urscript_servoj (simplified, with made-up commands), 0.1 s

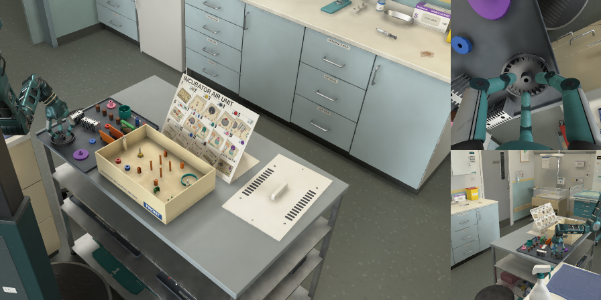R joints -9 13 83 -40 -101 -85, 446 -10 48, 0 0 -100, 3 100 0, 39, tips 0 -28 152, 24 14 152, -24 14 152. Torso joints 838. Base. Camera -1070 -787 1308, 76 4 -65, 9 -100 4
servoj([-0.1630, 0.2204, 1.4499, -0.6986, -1.7703, -1.4840])
rq_move(188)
set_thumb([0.000, -0.028, 0.152])
set_index([0.024, 0.014, 0.152])
set_middle([-0.024, 0.014, 0.152])
set_torso([0.838])
set_base([0.000, 0.000, 0.0000])

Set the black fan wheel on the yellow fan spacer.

servoj([-0.1640, 0.2186, 1.4221, -0.6949, -1.7484, -1.4638])
rq_move(196)
set_thumb([0.000, -0.024, 0.152])
set_index([0.021, 0.012, 0.152])
set_middle([-0.020, 0.012, 0.152])
set_base([0.000, 0.000, -0.0002])
